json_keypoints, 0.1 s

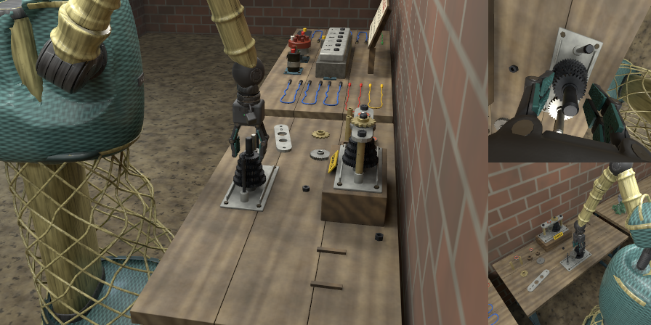R 547 -191 133, -1 1 -100, -99 14 1, 64. Base. Camera 663 -1577 784, -8 89 -44, 100 8 -3
{"arm": {"points": [548.0, -191.6, 253.3, 588.3, -196.5, 132.8, 504.7, -185.1, 133.9]}, "base": [0.0, 0.0, 0.000]}

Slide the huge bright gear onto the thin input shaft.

{"arm": {"points": [549.5, -190.3, 285.6, 599.9, -195.6, 164.9, 496.2, -183.2, 166.3]}}
